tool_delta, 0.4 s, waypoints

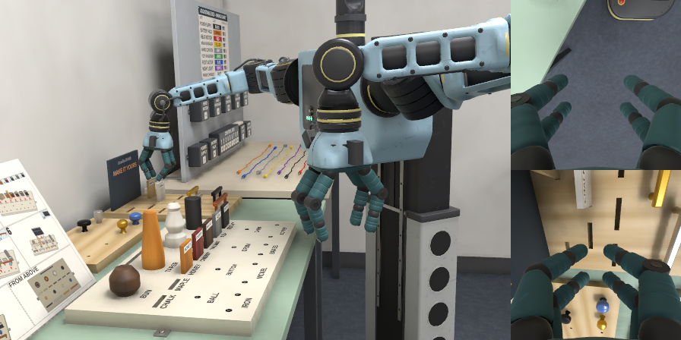R -309 314 1575, -13 99 2, 97 13 -21, 16, tips 19 -16 131, 19 16 131, -19 16 131, -19 -16 131. L 110 224 724, 0 100 0, 92 0 39, 60, tips 18 38 131, 19 -38 131, -19 -38 131, -19 38 131. Base. Camera 1238, -1 19 98, 100 4 0

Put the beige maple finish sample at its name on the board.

R625435523502501500499t500500500i500500500m500500500r500500500 L500500500t500500500i500499500m500500500r500500500 B500500500
